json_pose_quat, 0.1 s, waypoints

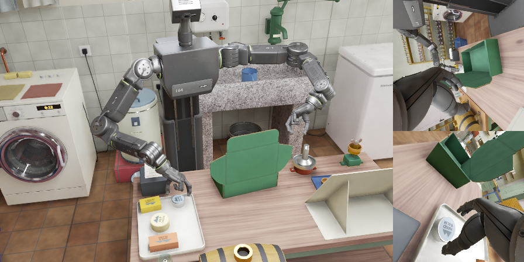R 487 -193 61, 22 -9 -97, 39 92 0, 74, tips 13 -4 104, 20 82 106, 5 83 105, -8 34 56, -18 33 50. L 530 311 254, 63 -36 -69, 58 81 10, 35, tips 13 -15 104, 20 -63 105, 5 -63 105, -8 -34 56, -17 -33 50. Base. Camera 1541 -433 1004, -81 26 -52, 32 95 -4
{"right": {"position": [0.487, -0.193, 0.061], "rotation": [0.116, 0.195, 0.974, -0.023], "gripper": 0.074, "thumb": [0.013, -0.004, 0.104], "index": [0.020, 0.082, 0.106], "middle": [0.005, 0.083, 0.105], "ring": [-0.008, 0.034, 0.056], "little": [-0.018, 0.033, 0.050]}, "left": {"position": [0.530, 0.311, 0.254], "rotation": [0.385, 0.298, 0.870, -0.075], "gripper": 0.035, "thumb": [0.013, -0.015, 0.104], "index": [0.020, -0.063, 0.105], "middle": [0.005, -0.063, 0.105], "ring": [-0.008, -0.034, 0.056], "little": [-0.017, -0.033, 0.050]}, "base": [0.000, 0.000, 0.000]}

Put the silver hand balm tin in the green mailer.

{"right": {"position": [0.487, -0.193, 0.029], "gripper": 0.073, "thumb": [0.013, -0.003, 0.104], "little": [-0.017, 0.033, 0.050]}, "left": {"rotation": [0.386, 0.297, 0.870, -0.075], "gripper": 0.034, "thumb": [0.013, -0.015, 0.105], "ring": [-0.008, -0.034, 0.055], "little": [-0.018, -0.033, 0.050]}, "base": [0.000, 0.001, -0.001]}
